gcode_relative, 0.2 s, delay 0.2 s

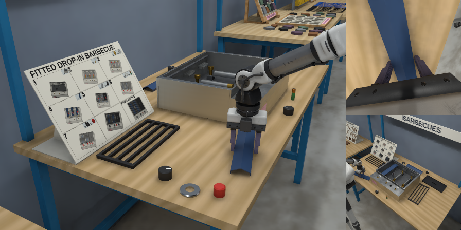R 565 330 12, 0 0 -100, -97 -25 0, 59. Base. Camera 299 1219 543, 46 -79 -42, -87 -49 -2

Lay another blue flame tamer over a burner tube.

G91 G1 X-0.2 Y0.2 Z6.6 A0.0 B0.0 C0.0 S45.5
